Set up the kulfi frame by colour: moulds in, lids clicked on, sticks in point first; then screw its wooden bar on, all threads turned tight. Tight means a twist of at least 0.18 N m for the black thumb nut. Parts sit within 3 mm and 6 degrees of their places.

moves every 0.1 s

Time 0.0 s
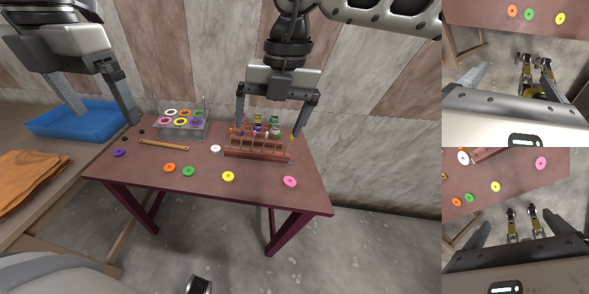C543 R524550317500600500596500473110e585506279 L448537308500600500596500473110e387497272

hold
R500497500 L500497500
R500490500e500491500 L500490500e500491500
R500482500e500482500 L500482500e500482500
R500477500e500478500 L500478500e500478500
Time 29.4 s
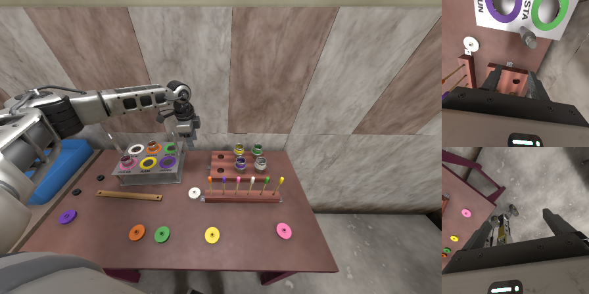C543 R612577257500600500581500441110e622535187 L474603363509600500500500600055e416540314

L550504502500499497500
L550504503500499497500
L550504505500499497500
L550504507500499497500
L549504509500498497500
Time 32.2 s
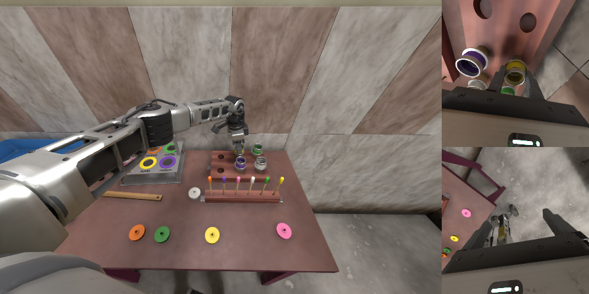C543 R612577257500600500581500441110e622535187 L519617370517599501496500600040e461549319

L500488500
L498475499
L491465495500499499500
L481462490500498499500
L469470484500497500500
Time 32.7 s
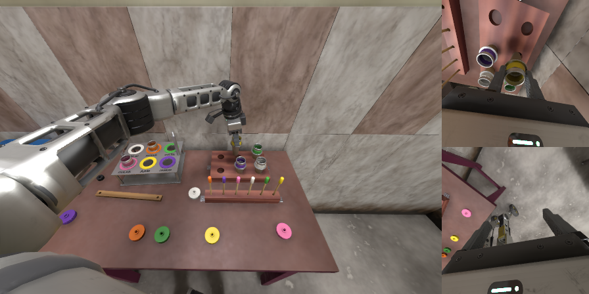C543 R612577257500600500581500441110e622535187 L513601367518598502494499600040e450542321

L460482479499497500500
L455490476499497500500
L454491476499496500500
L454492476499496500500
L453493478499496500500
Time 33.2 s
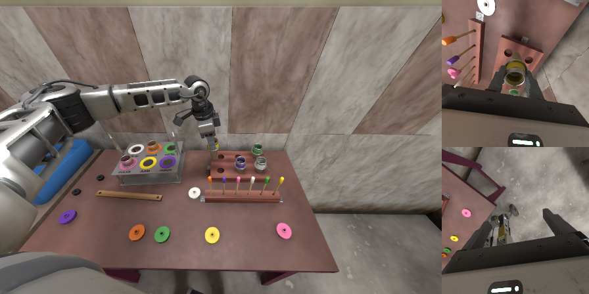C543 R612577257500600500581500441110e622535187 L489596354518598503487500599040e420538316

L451494481499496501500
L450495484500497501500
L450497489500497500500
L449499493499496500500
L448499497499496500500
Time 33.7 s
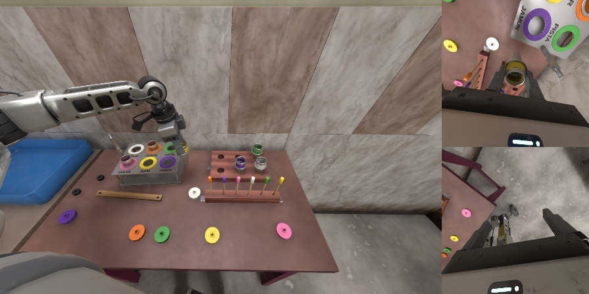C543 R612577257500600500581500441110e622535187 L461594347517598504480500598040e397537302

L448500500500496500500
L448501502500496500500
L449502504500496501500
L449502505500496501500
L451501505500497500500
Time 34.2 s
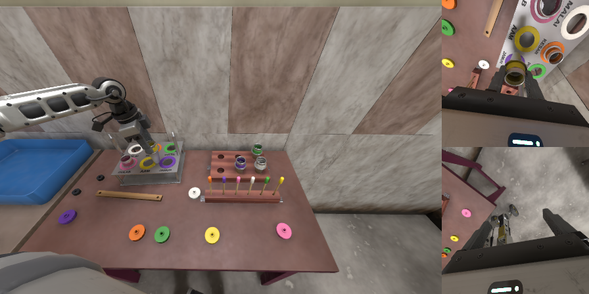C543 R612577257500600500581500441110e622535187 L435594348517598505473500596040e384535287

L460501504500497500500
L471501503
L484501502
hold
hold
hold
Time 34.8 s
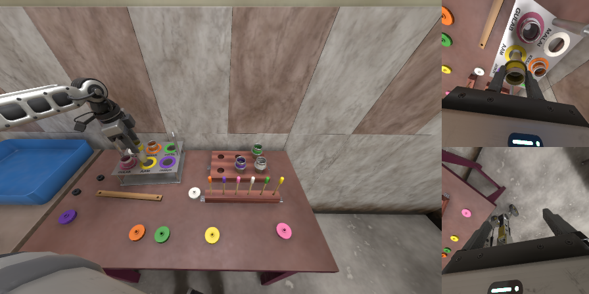C543 R612577257500600500581500441110e622535187 L422595349517598505471500596040e381535282

L501500500500499500500
hold
hold
hold
L504507501
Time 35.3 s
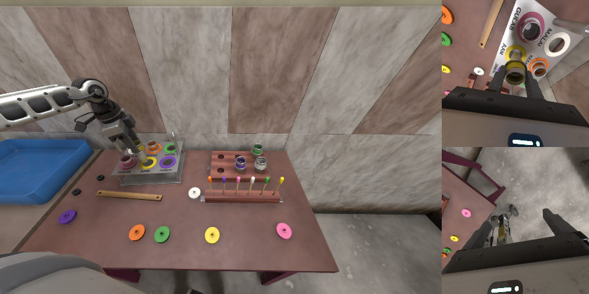C543 R612577257500600500581500441110e622535187 L422595350517598506470500595040e381535282

L507516502
L505526501499501500500
L502532500e503503506
L500531500e503502505
L501525501
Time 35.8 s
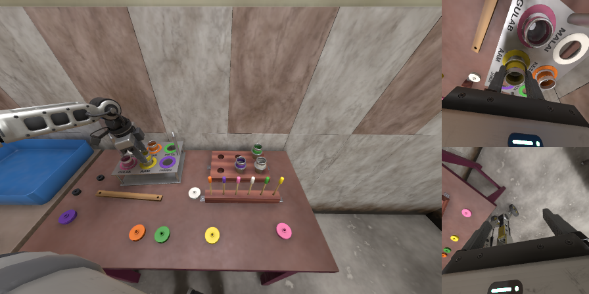C543 R612577257500600500581500441110e622536187 L424610350517598504471501596040e383537285

L500519500
L500513500
L500506499
hold
hold
L500501500
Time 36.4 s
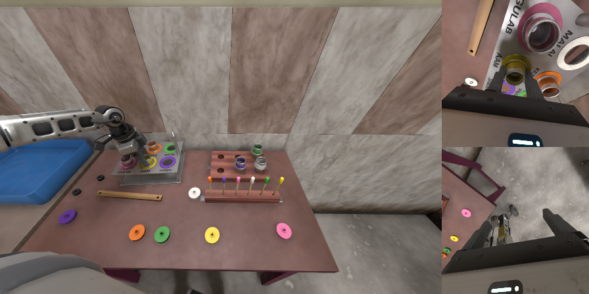C543 R612577257500600500581500441110e622535187 L424614350517598505471500596040e384538286

L500501500500500500512
hold
hold
hold
L500498500
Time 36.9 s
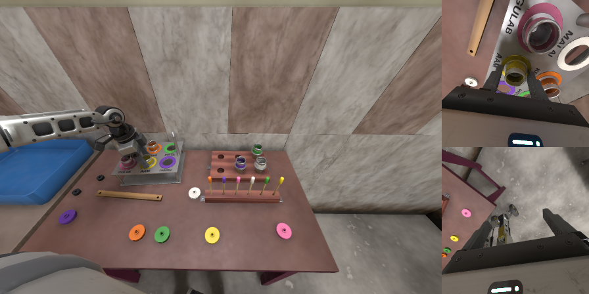C543 R612577257500600500581500441110e622535187 L424615350517598505471500596052e384538286

L500487500
L502475500
L513467498500500501500
L526467496
L539480494499500502500
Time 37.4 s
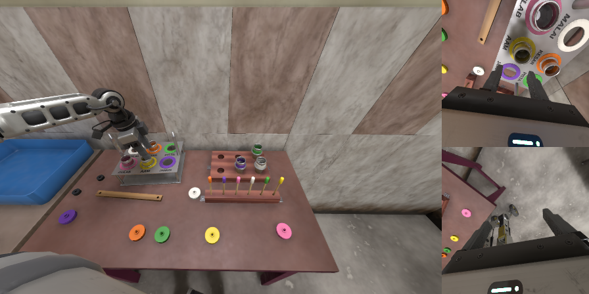C543 R612577257500600500581500441110e622535187 L432600349516599505471500596052e383536286

L548496491499500503500
L553503491499500503500
L553505491499500502503e524501529
L553505493499500502500
L553504495499500502500
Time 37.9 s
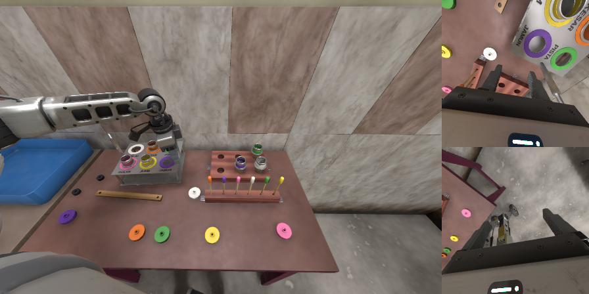C543 R612576257500600500581500441110e622535187 L461602345510599503471500596055e395537300

L553505496499500502500
L553505498499500503500
L553505501499500503500
L553505504499500502500
L552504506500500502500
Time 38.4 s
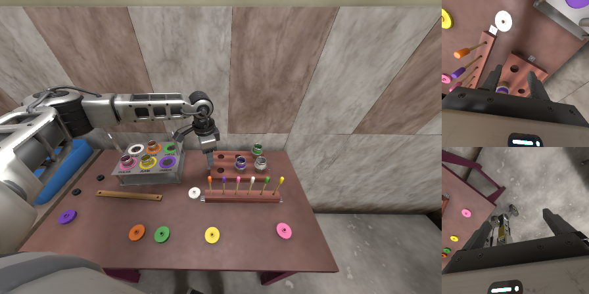C543 R612576257500600500581500441110e622535187 L488604345505600501471501596055e419540316

L552504507500500502500
L553504507499500502500
L551504507499500502500
L542503505500500502500
L530502504
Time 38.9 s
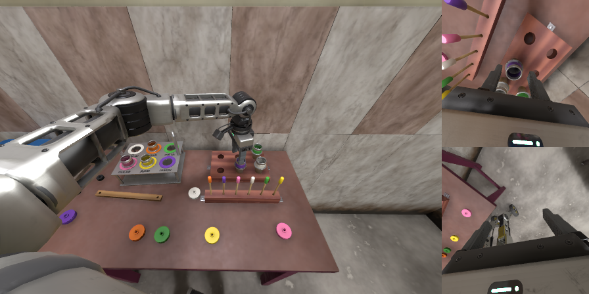C543 R612577257500600500581500441110e622535187 L517607349500600499470501595055e449543321

L515501503
L505501501500500500500
hold
L500500500
hold
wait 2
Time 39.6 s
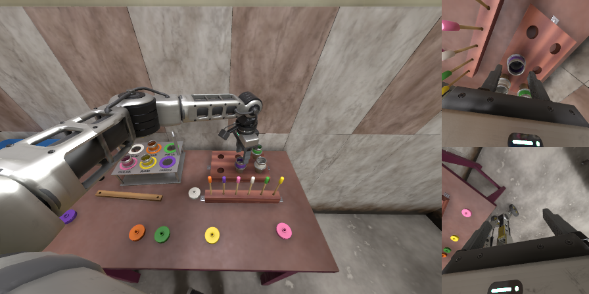C543 R612576257500600500581500441110e622535187 L519607349500600499470501595055e454543321

L499510501501500500500
L499520502
L499523502
L500519501
L500511500
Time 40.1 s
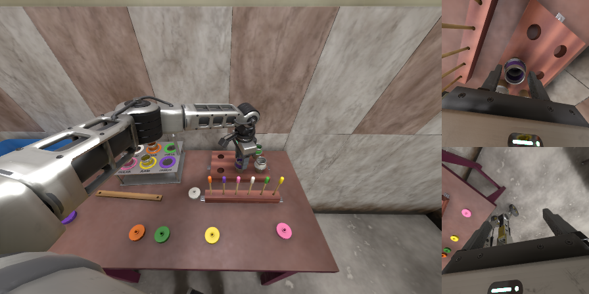C543 R612576257500600500581500441110e622535187 L519616350500600500470500595055e455547320

L500504500
hold
L500500500500500500474
hold
hold
